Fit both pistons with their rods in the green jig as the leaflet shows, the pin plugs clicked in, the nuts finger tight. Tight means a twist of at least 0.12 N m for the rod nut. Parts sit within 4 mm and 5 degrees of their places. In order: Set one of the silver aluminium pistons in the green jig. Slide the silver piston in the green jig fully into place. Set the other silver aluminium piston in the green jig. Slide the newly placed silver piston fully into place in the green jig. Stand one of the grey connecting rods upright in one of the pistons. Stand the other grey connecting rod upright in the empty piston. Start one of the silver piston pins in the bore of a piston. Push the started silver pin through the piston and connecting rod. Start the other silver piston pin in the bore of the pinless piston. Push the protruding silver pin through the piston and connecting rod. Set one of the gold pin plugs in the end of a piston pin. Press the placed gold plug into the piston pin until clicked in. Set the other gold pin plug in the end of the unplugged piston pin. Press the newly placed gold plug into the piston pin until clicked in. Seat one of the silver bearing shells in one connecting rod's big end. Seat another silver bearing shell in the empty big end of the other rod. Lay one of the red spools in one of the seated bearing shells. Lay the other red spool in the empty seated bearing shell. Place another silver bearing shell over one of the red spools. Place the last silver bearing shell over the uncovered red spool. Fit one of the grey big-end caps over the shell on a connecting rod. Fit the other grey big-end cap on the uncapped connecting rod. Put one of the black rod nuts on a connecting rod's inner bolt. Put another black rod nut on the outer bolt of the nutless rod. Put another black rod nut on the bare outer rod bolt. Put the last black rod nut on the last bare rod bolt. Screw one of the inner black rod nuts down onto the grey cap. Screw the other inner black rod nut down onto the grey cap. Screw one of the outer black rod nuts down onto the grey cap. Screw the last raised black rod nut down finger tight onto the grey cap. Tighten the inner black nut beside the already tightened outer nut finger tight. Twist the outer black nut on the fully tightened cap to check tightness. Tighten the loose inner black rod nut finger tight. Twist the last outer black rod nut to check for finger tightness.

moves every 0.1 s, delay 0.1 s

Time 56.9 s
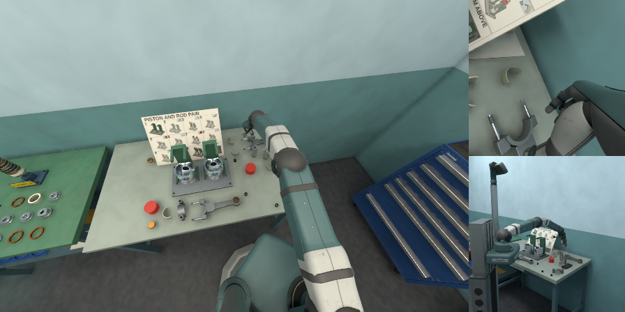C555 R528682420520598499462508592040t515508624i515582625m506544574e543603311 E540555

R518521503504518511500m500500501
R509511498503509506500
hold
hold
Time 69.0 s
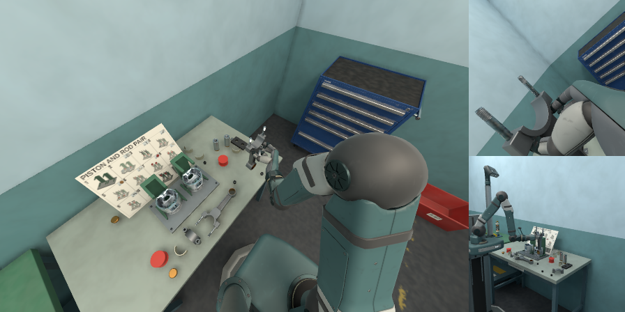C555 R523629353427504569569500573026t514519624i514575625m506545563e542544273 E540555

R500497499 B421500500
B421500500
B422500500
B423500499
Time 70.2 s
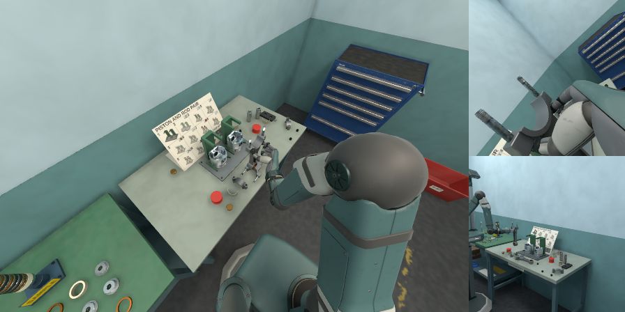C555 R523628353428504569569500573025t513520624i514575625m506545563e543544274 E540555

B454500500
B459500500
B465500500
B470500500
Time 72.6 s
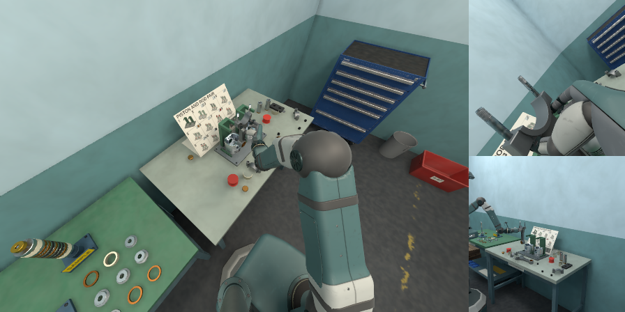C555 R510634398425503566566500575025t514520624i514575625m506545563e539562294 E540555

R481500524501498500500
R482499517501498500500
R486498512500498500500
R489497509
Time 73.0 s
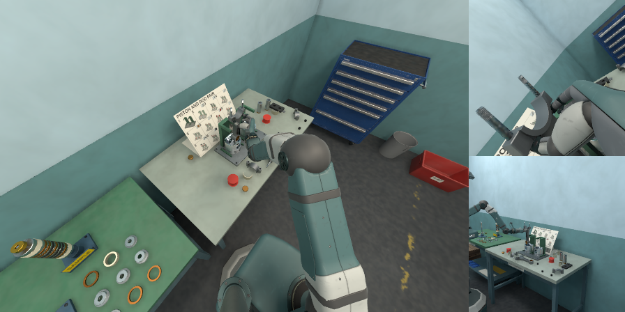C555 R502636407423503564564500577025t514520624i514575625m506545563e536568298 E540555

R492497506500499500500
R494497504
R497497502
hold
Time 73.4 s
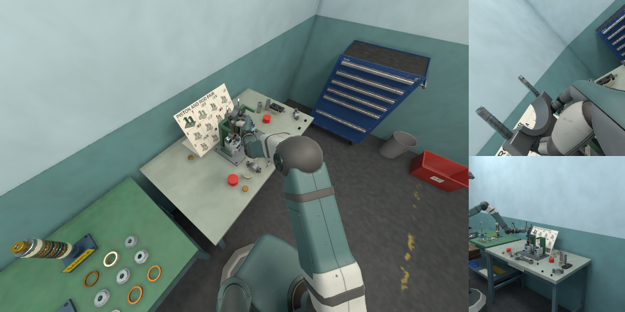C555 R499636410422504563563500578025t514520624i514575625m506545563e535570299 E540555

hold
hold
hold
hold
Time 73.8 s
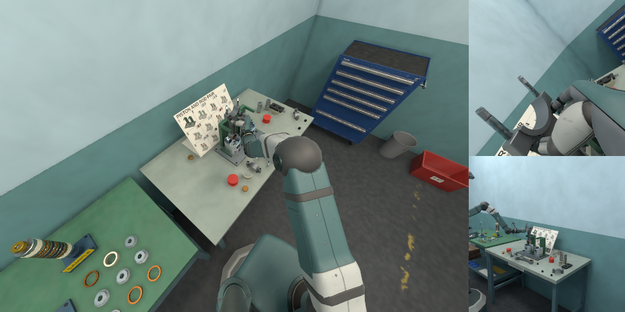C555 R499636410422504563563500578025t514520624i514575625m506545563e535570299 E540555

R501495498
hold
hold
hold
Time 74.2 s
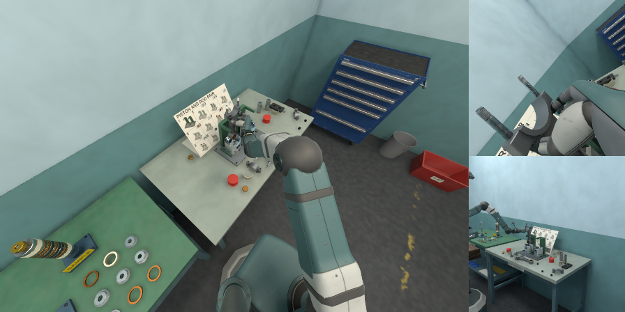C555 R499636410422504563563500578025t514520624i514575625m506545563e535570298 E540555

hold
R500498498
R501500497501500500500
R501501497
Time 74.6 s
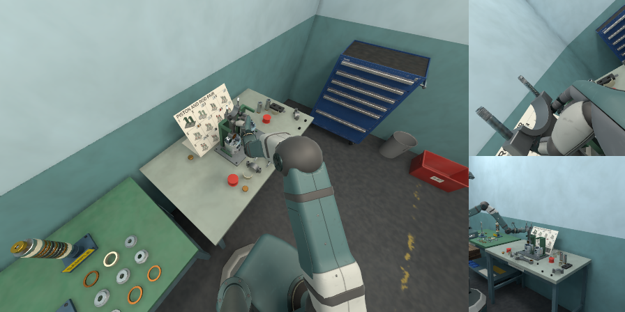C555 R499636410422504563563500578025t514520624i514575625m506545563e535571299 E540555

R501502498
R501504498
R501507497
R501510497
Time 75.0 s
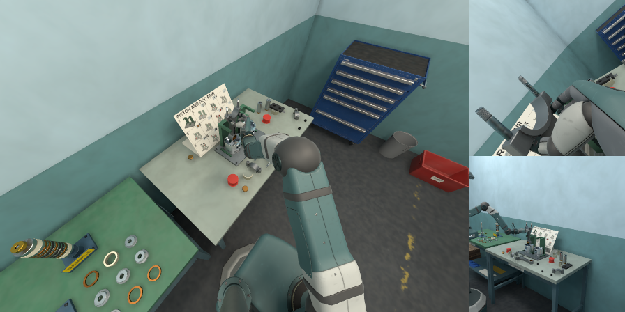C555 R499639410422504563563500578025t514520624i514575625m506545563e535572300 E540555

R501511498
R501512499
R501512499t508545481
R501510498
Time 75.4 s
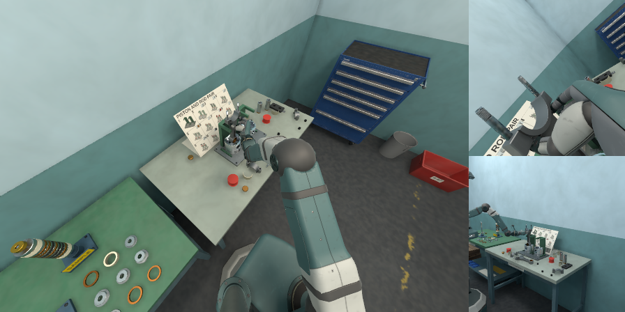C555 R499645410422504563563500578025t514520624i514575625m506545563e535577302 E540555

R500507498
R500505498
R501504499
R501501499
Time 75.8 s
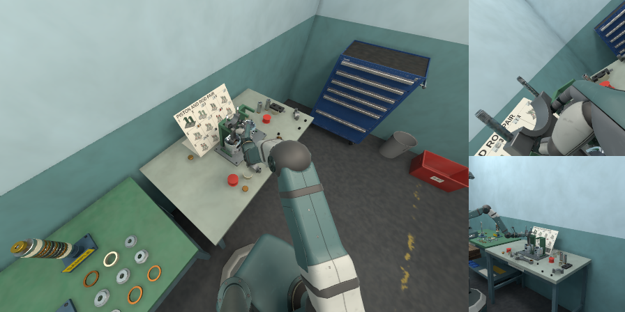C555 R499649409422503563563500578025t512520624i514575625m506545563e534580303 E540555

hold
hold
R501497498
R501498498499500501500
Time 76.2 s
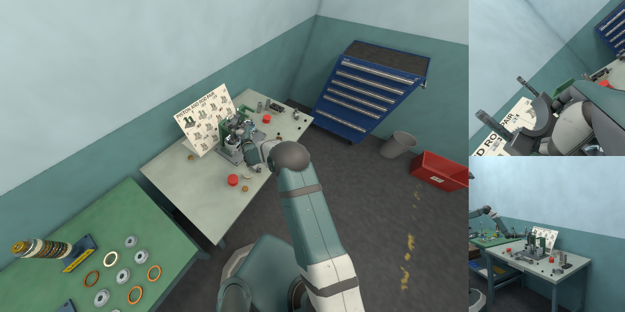C555 R499650409422503563563500578025t512520624i514576625m506545563e534580303 E540555

R502499498
R502499497499500502500
R502501497
R501502498
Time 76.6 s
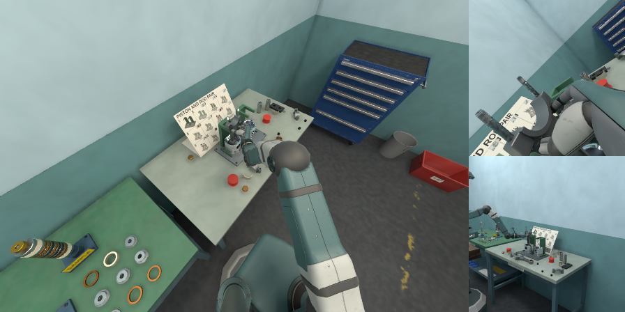C555 R500651409423503563563502577025t512520624i514576625m506545563e534580303 E540555

R499501500
R498500501
R498498501
R499498500
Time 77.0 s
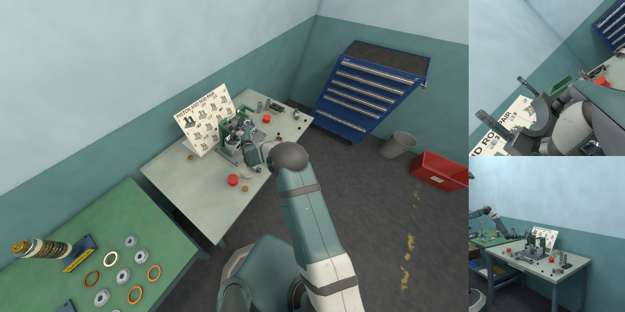C555 R499653409422503563563502578025t512520624i514576625m506545563e534582304 E540555

R499497500
hold
hold
R500497499
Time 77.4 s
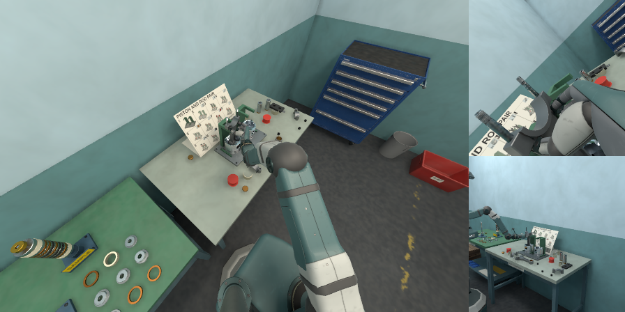C555 R498653410422503563563502578025t513520624i514576625m506545563e534582304 E540555

Rt511545481
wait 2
R500497499500500500500
R501499498t506524494i504475494
Rt499500500i500499500
Rt500498500i500502500
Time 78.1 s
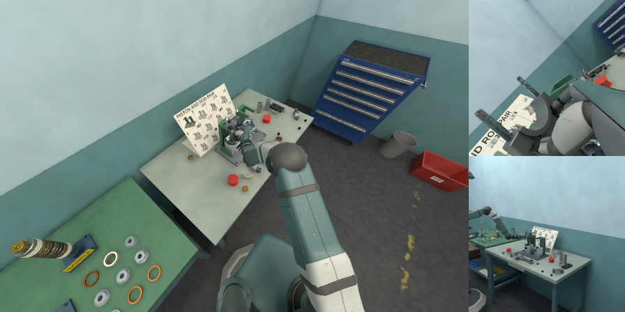C555 R499653410422503563563502578026t513519624i514576625m506545563e534582304 E540555

Rt500496500i500504500
Rt501488499i500510500m500499503
R501502499t502488500i501511500m500499507
Rt503490500i502510500m500499508
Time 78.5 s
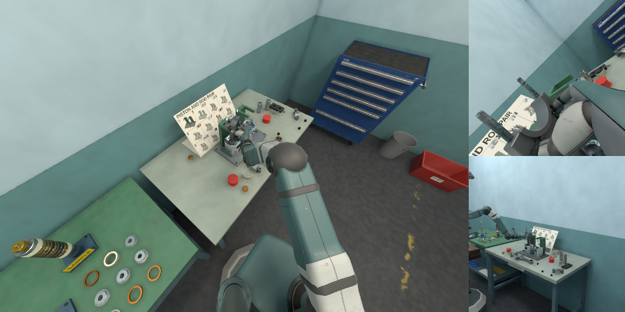C555 R499653410422503563563502578037t512512624i513583625m506544564e534582305 E540555

R501501499t503496500i502505500m500499507
Rt502507500i501494500m500500505
Rt502524498i502477499m500500501
Rt503539493i503462494m500500497
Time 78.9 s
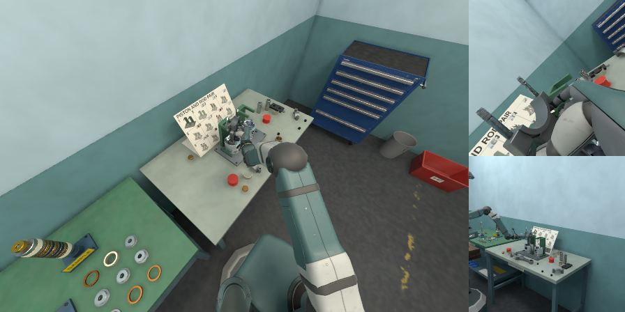C555 R499653410422503563563502578041t515509624i515586625m506543573e534582305 E540555

Rt503540489i504460488
Rt503528492i503472492m500500497
Rt503524494i503476494m500500497
Rt502516497i502484497m500500497
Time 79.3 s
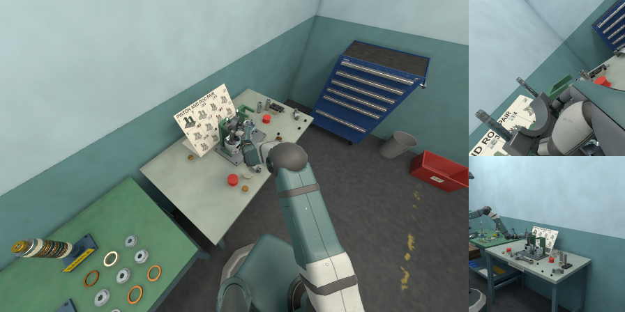C555 R499653410422503563563502578025t515520624i515577625m506543569e534582305 E540555

Rt501509499i501490499m500500497
Rt500507499i500493499m500500497
R499501501t500505500i500495500m500500497
Rt500504500i500496500m500501498
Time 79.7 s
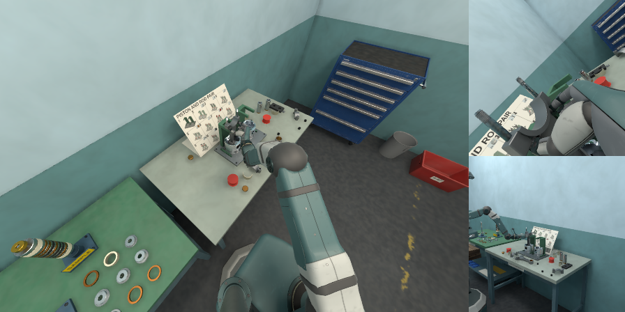C555 R499653410422503563563502578026t515519624i515577625m506543565e534582305 E540555

Rt500503500i500498500m500501501
Rt500502500m500501503
Rt500501500i500498500m500500504
Ri500499500m500500504
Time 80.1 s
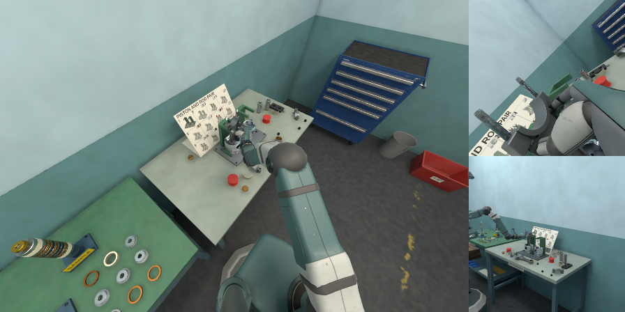C555 R499653410422503563563502578028t515518625i515578626m506544566e534583305 E540555

R500501500m500499503
Rt499501500m500500503
R501500500
Rm500500502
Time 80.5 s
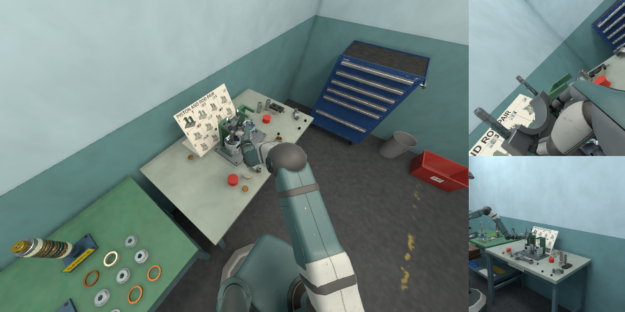C555 R499654410422503563563502578028t515518625i515579626m506544570e534583305 E540555

Ri500499500
R500500499t500501500
Rt500501500i500499500
Rt500499500i500501500m500500499
R501500500t500496500i500503500
Rt500494500i500505500
Rt500491500i500508500m500500501
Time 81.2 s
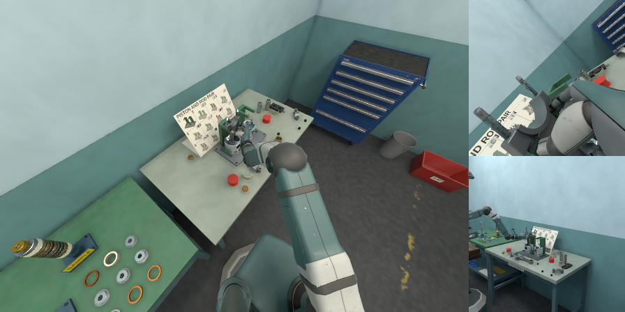C555 R499654410422503563563502578031t515516625i515580626m506543571e534583305 E540555

Rm500500503
Ri500503500
hold
Rm500500501
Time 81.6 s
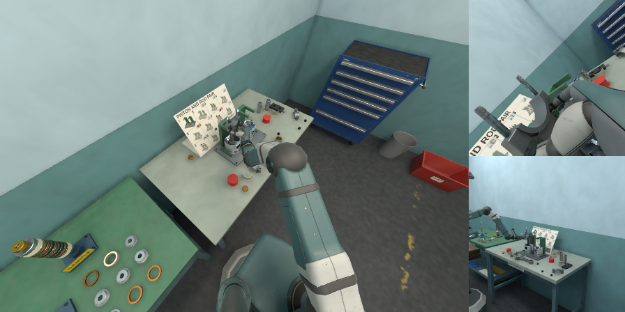C555 R499654410422503563563502578042t515508625i515587626m506543574e534583305 E540555

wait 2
R505500495500501500500
R512500489t500501500
R520500480500502498500
R522501471499502495500
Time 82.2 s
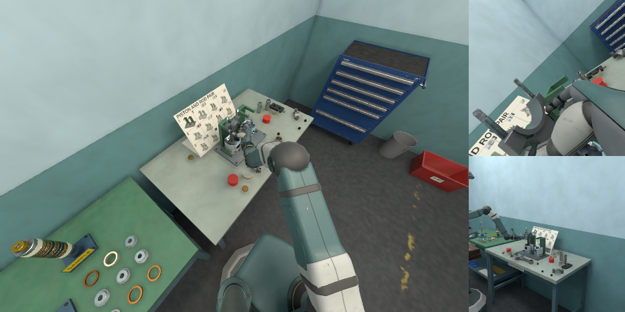C555 R503654406423504564564502577042t515508625i515587626m506543574e535580304 E540555

R510506459497499483500i500498500
R495513448494495471500
R482518440493490462500
R477520437493486458500
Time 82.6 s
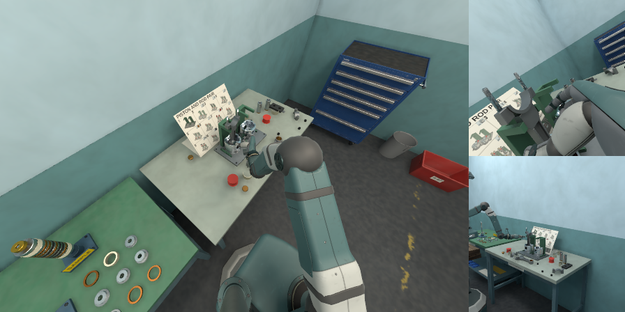C555 R504660386427534559558485580041t515508625i515585626m506543574e536568298 E540555

R473522436493481457500
R472523435494478457500
R471524435495474458500
R471524436496471459500
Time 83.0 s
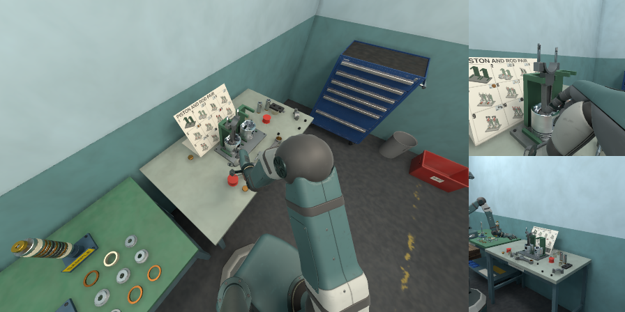C555 R495671360447577536518468593041t515508625i515585626m506543574e531557288 E540555

R473522441496471463500
R477519449497473469500
R482515462498478478500
R487510474499485485500
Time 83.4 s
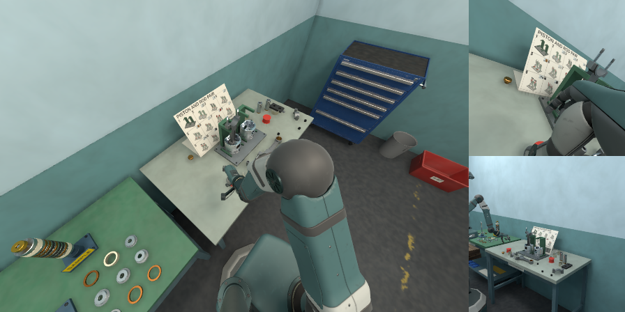C555 R488679339476595519470474592041t515508625i515585626m506543574e525553281 E540555

R492505486499492493500
hold
hold
R499500500500500500500
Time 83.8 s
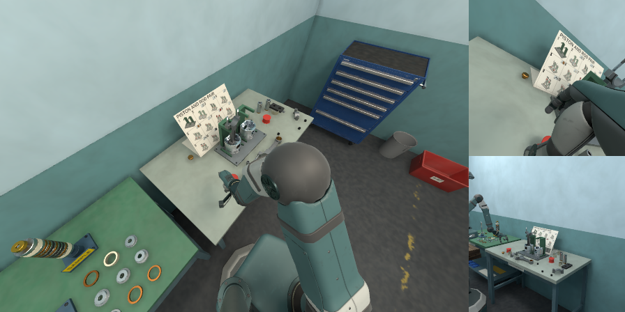C555 R486680335480597517462477590041t515508625i515585626m506543574e524553280 E540555

hold
B504500500
B513500500
B524500500
B534500501
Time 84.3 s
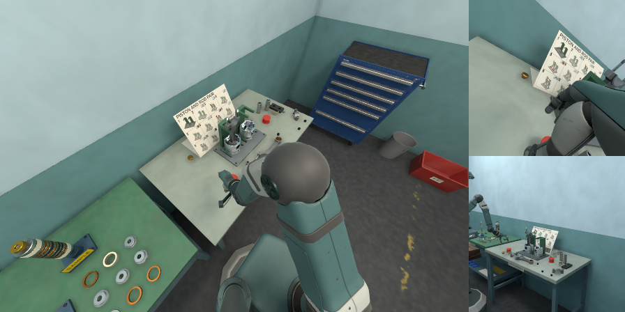C555 R486680336481597517462476590041t515508625i515585626m506543574e525553281 E540555

B542500501
B550500501
B557500501
B564500501
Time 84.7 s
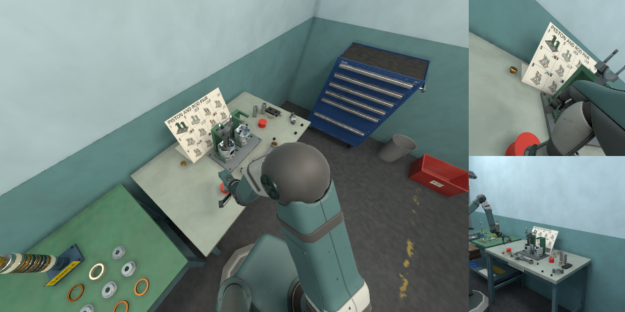C555 R486680336480597517462476590041t515508625i515585626m506543574e526553282 E540555

B568500501
B572500501
B573500501
B574500502
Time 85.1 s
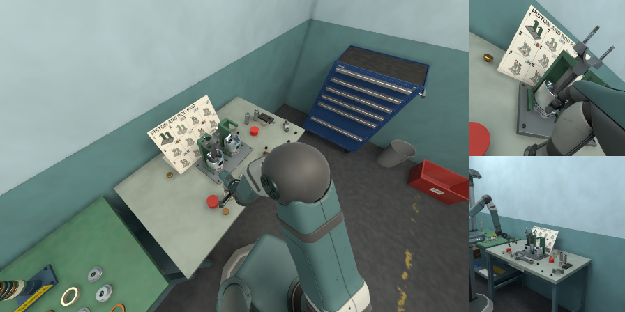C555 R486680336480597517462476590041t515508625i515585626m506543574e526553283 E540555

B573500502
B570500502
R500500499 B566500501
B561500501
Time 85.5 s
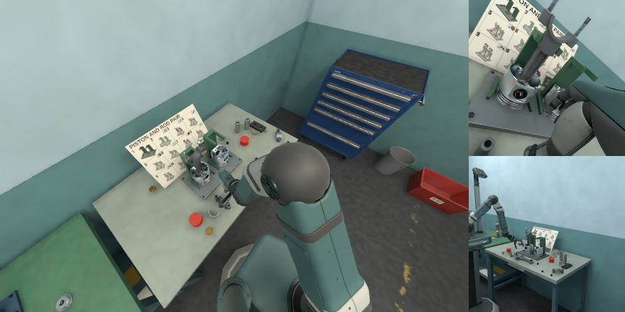C555 R486681335480597517462476590041t515508625i515585626m506543574e525553282 E540555

B555500501
B548500501
B539500501
B530500500
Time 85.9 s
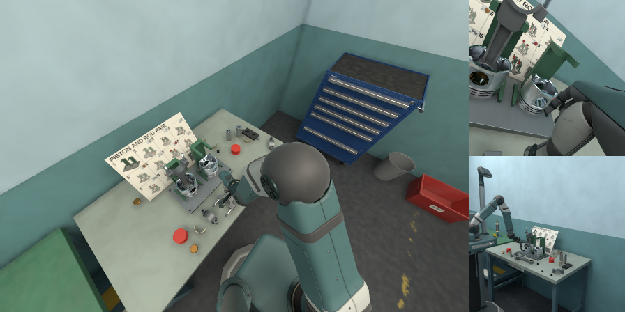C555 R486681335480597517462477590041t515508625i515585626m506543574e524553281 E540555

B520500500
B510500500
hold
hold
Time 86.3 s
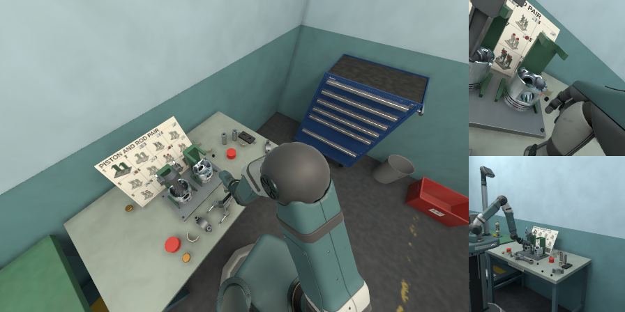C555 R486681335480597517462477590041t515508625i515585626m506543574e523553279 E540555

hold
hold
hold
hold
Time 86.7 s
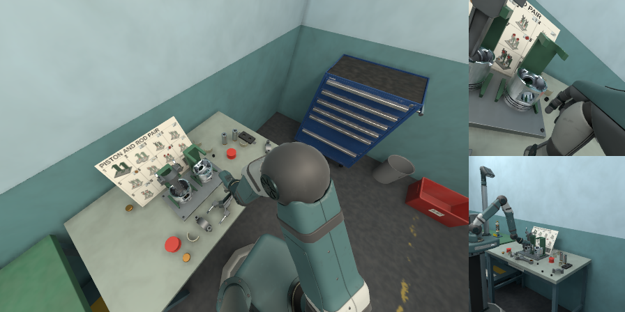C555 R486681335480597517462476590041t515508625i515585626m506543574e523553279 E540555

R500502494500497497500
R499506487500492492500
R498510476500486486500
R497513468500480482500
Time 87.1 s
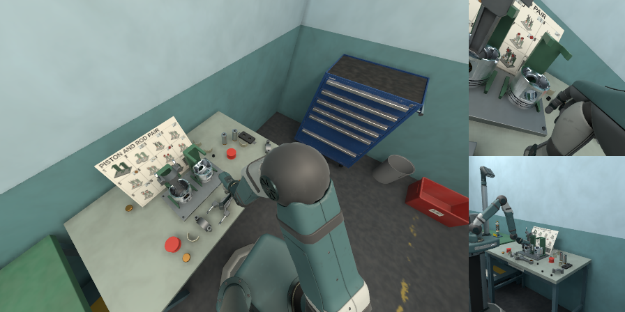C555 R486682333484597516457478588041t515508625i515585626m506543574e523552279 E540555

R498515463500477480500
R498515464500477481500
R498512471500481486500
R498508481500487490500
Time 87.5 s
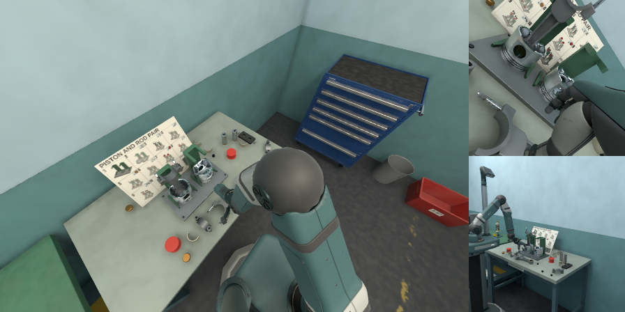C555 R486688318508598516427495568041t515508625i515585626m506543574e518552275 E540555

R498504490500493495500
hold
hold
hold
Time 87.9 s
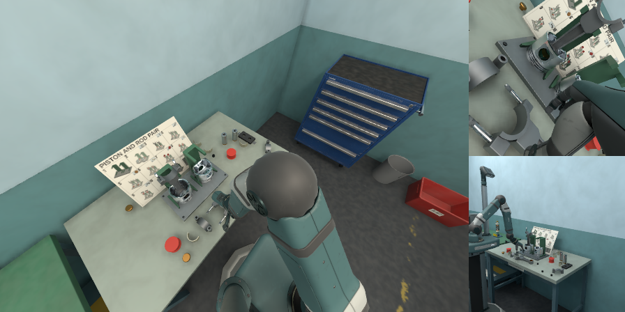C555 R486690314512598517421500561041t515508625i515585626m506543574e517552275 E540555

R500507500
R500516500
R500524501
R500527501
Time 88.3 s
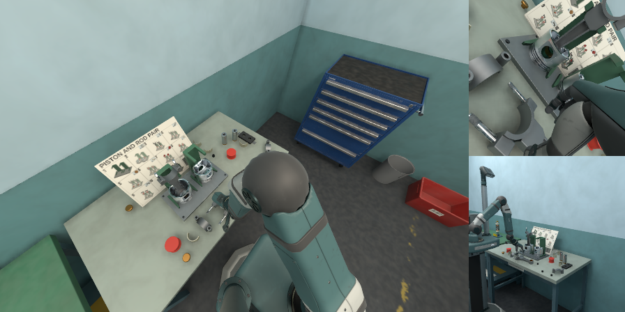C555 R486695315512598517421500561041t515508625i515585626m506543574e515556278 E540555

R501524500
R501519500
R500511500
R500504500
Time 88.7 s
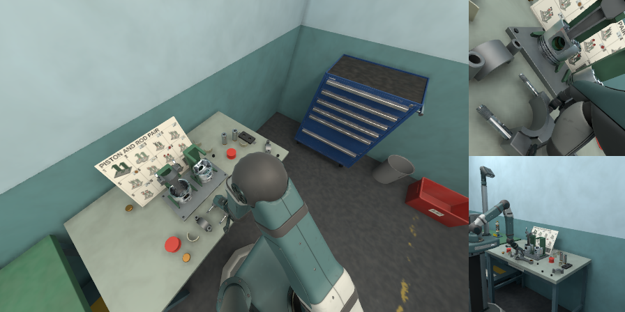C555 R486703315512598517421500561041t515508625i515585626m506543574e511564283 E540555

Rt501504500i501495500
Rt501515499i501485499m500500497
Rt502531494i503470494
Rt504546484i505456483m500500497
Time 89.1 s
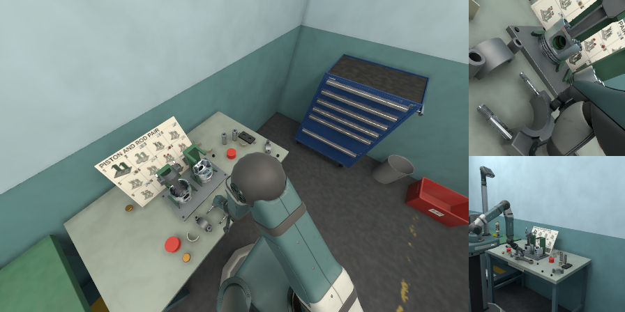C555 R486703315512598517421500561027t515518624i515575625m506543572e511564283 E540555

Rt505543484i506458483m500500497
Rt504545482i505456481m500500497
Rm500500497
Rt505544482i506456481m500500497
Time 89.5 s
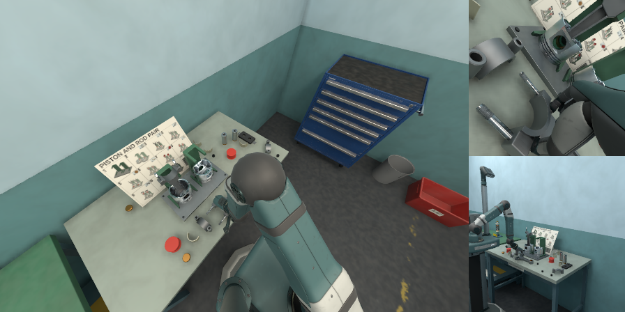C555 R486703315512598517421500561025t515519624i516575625m506544568e511564283 E540555

Rt504540485i505460484m500500497
R500500500500500500500t505544482i506456481m500500497
R500499500t505542483i506458482m500500497
R500497503499503501500t506544482i508456481m500501498
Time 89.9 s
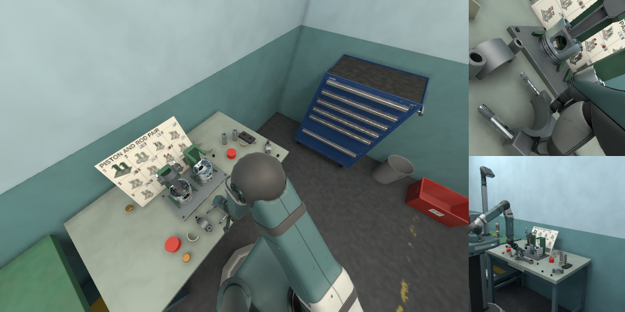C555 R486703315513598516421500561025t514519624i515575625m506544565e511564283 E540555

R499494506498506503500i507456481m500501498
R497489510496510505500m500501499
R497483514494513506500
R497478519493517508500
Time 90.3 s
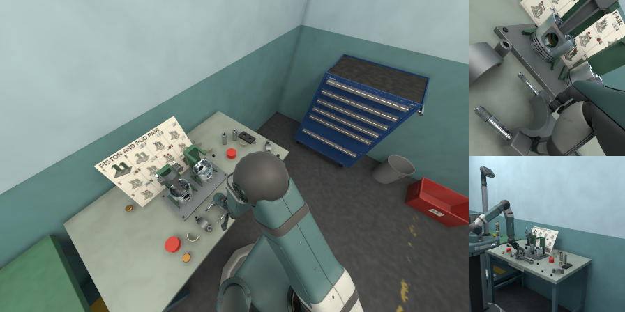C555 R485701318509599509429500570026t515519624i516575625m506545563e513561282 E540555

R497472523492521511500
R498471527492525514500
R500471531492529516500
R505473534492530517500
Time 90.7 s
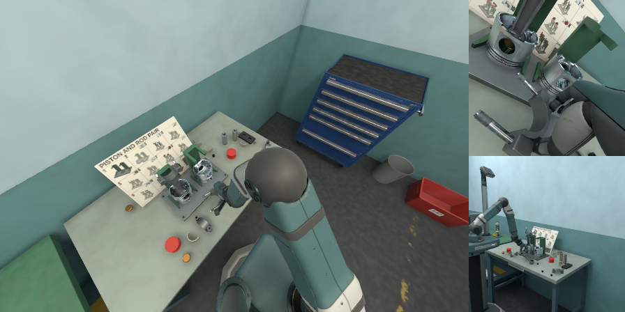C555 R482691328491600497456498590025t512520624i517575625m506545563e519556280 E540555

R509473535493531519500
R514474533496531520500
R518474531498530521500t510544482
R523475527500529522500
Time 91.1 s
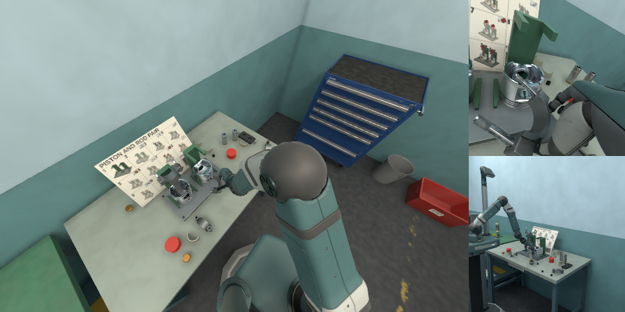C555 R485681341463593500497499600025t511520624i517575625m506545563e525553281 E540555

R527476523502528524500
R530477518505526525500t512544481
R532478513508525526500
R533480507510522528500
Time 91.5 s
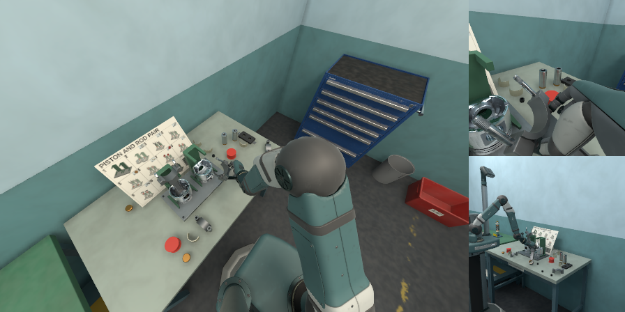C555 R494672350437574524534499594025t511520624i516575625m506545563e531552282 E540555

R533482501513520528500
R532485497515517529500
R531487496517515529500
R528491499519512528500t512544481
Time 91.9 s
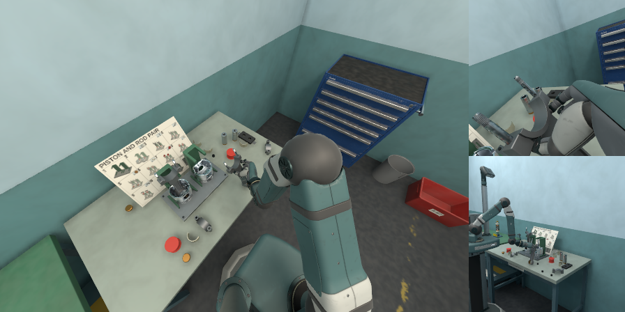C555 R507665351423537552556501583025t513520624i515575625m506545563e534560291 E540555

R525491502520509526500
R522477502515507519500
R522461501509505510500i507457482
R533461499504507504500
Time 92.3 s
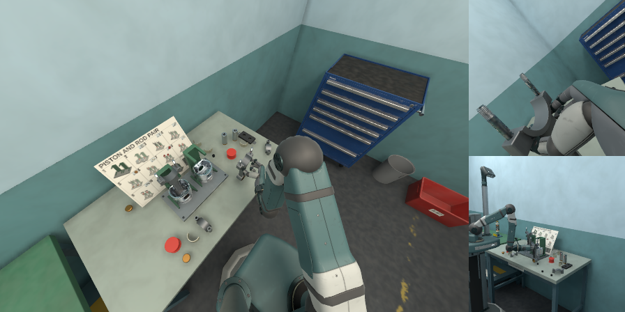C555 R516655352424505564565501576025t515520624i514575625m506545563e537567297 E540555

R546475498501510501500
R555486499500513500500
R559489498501514500500
R561489495501514500500
